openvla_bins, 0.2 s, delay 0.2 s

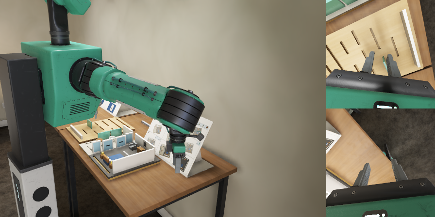R 55 242 1133, -3 94 33, 10 33 -94, 52. L -452 52 1739, -2 99 17, -100 -1 -6, 30. Base. Camera 757, 3 -94 -33

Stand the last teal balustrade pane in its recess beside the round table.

128 128 128 128 128 128 120 118 125 143 125 104 118 70 128 128 128
